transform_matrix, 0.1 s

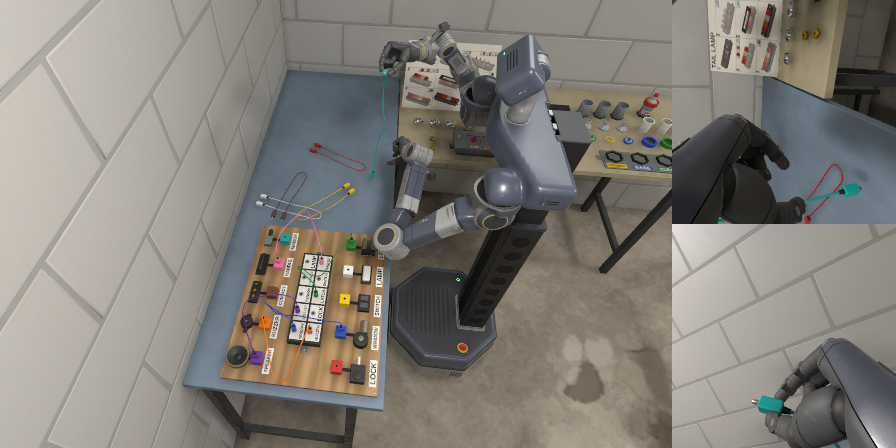R 402 -169 561, 37 88 -30, 90 -26 35, 3, tips 16 33 124, 16 58 125, 7 45 63, -10 43 56, -22 41 51. L 342 -186 188, 61 -25 -75, 39 92 1, 19, tips 15 -23 124, 15 -70 126, 6 -44 74, -10 -40 66, -22 -39 59. Base. Camera 413 996 1289, 7 -61 -79, -99 -12 0
right matrix: -0.232 0.900 0.369 0.402 0.397 -0.259 0.880 -0.169 0.888 0.351 -0.297 0.561; gripper: 0.003; thumb: 0.016 0.033 0.124; index: 0.016 0.058 0.125; middle: 0.007 0.045 0.063; ring: -0.010 0.043 0.056; little: -0.022 0.041 0.051
left matrix: -0.688 0.388 0.613 0.342 0.294 0.922 -0.253 -0.186 -0.663 0.006 -0.749 0.188; gripper: 0.019; thumb: 0.015 -0.023 0.124; index: 0.015 -0.070 0.126; middle: 0.006 -0.044 0.074; ring: -0.010 -0.040 0.066; little: -0.022 -0.039 0.059
base: 0.000 0.000 0.000

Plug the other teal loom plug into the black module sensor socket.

right matrix: -0.232 0.900 0.369 0.402 0.397 -0.259 0.880 -0.169 0.888 0.351 -0.298 0.561; gripper: 0.000; thumb: 0.017 0.041 0.122; index: 0.017 0.049 0.123; little: -0.021 0.041 0.052
left matrix: -0.661 0.355 0.661 0.355 0.258 0.935 -0.245 -0.193 -0.705 0.009 -0.709 0.136; middle: 0.006 -0.044 0.073; little: -0.021 -0.039 0.059
